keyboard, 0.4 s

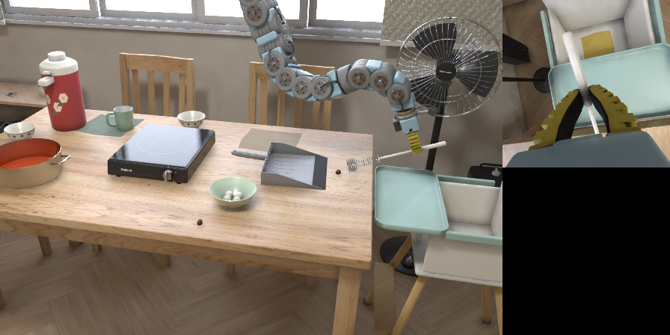R 555 711 1482, 38 92 -6, -16 0 -99, 10. Base. Camera 819, 0 46 89, 100 0 0

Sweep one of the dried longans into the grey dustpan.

> a31 f10 w4 x6
